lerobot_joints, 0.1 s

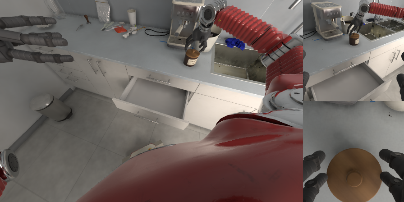R joints 63 70 -54 85 -115 81 -47, 569 -573 999, 33 -19 -93, -51 -86 0, 76, tips 18 -47 151, 18 45 151, -18 48 150, -18 -49 150. L joints 46 27 -8 122 -85 81 -104, 447 71 1245, 18 -95 -27, -98 -19 2, 126, tips 18 74 147, 18 -74 147, -18 -74 147, -18 74 147. Torso joints 471. Camera 88 -30 1381, 48 -23 -84, -43 -90 0
{"right_j1.pos": 63.2, "right_j2.pos": 69.6, "right_j3.pos": -54.2, "right_j4.pos": 85.3, "right_j5.pos": -115.5, "right_j6.pos": 80.8, "right_j7.pos": -47.1, "right_grip.pos": 60, "right_thumb_x.pos": 18.4, "right_thumb_y.pos": -47.4, "right_thumb_z.pos": 150.8, "right_index_x.pos": 18.4, "right_index_y.pos": 44.5, "right_index_z.pos": 151.1, "right_middle_x.pos": -18.4, "right_middle_y.pos": 48.1, "right_middle_z.pos": 150.1, "right_ring_x.pos": -18.4, "right_ring_y.pos": -48.5, "right_ring_z.pos": 150.2, "left_j1.pos": 45.8, "left_j2.pos": 27.3, "left_j3.pos": -8.5, "left_j4.pos": 122.0, "left_j5.pos": -85.3, "left_j6.pos": 81.1, "left_j7.pos": -103.7, "left_grip.pos": 100, "left_thumb_x.pos": 18.4, "left_thumb_y.pos": 74.0, "left_thumb_z.pos": 146.6, "left_index_x.pos": 18.4, "left_index_y.pos": -74.1, "left_index_z.pos": 146.5, "left_middle_x.pos": -18.4, "left_middle_y.pos": -74.1, "left_middle_z.pos": 146.5, "left_ring_x.pos": -18.4, "left_ring_y.pos": 74.1, "left_ring_z.pos": 146.5, "t1.pos": 470.9}

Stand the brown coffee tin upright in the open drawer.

{"right_j1.pos": 63.2, "right_j2.pos": 69.8, "right_j3.pos": -54.1, "right_j4.pos": 85.6, "right_j5.pos": -115.3, "right_j6.pos": 81.0, "right_j7.pos": -47.0, "right_grip.pos": 93, "right_thumb_x.pos": 18.4, "right_thumb_y.pos": -66.9, "right_thumb_z.pos": 146.5, "right_index_x.pos": 18.4, "right_index_y.pos": 66.3, "right_index_z.pos": 146.7, "right_middle_x.pos": -18.4, "right_middle_y.pos": 66.4, "right_middle_z.pos": 146.4, "right_ring_x.pos": -18.4, "right_ring_y.pos": -66.2, "right_ring_z.pos": 146.4, "left_j1.pos": 45.8, "left_j2.pos": 27.3, "left_j3.pos": -8.5, "left_j4.pos": 122.0, "left_j5.pos": -85.3, "left_j6.pos": 81.1, "left_j7.pos": -103.7, "left_grip.pos": 100, "left_thumb_x.pos": 18.4, "left_thumb_y.pos": 74.0, "left_thumb_z.pos": 146.6, "left_index_x.pos": 18.4, "left_index_y.pos": -74.1, "left_index_z.pos": 146.5, "left_middle_x.pos": -18.4, "left_middle_y.pos": -74.1, "left_middle_z.pos": 146.5, "left_ring_x.pos": -18.4, "left_ring_y.pos": 74.1, "left_ring_z.pos": 146.5, "t1.pos": 470.8}
